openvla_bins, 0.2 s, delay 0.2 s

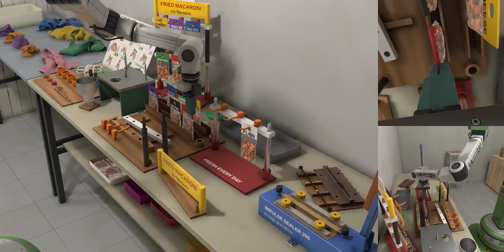R 8 -55 1752, 2 89 46, 82 -27 51, 1. Base. Camera 882, -2 -89 -46

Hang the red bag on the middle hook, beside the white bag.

127 116 122 128 128 128 0 128 128 128
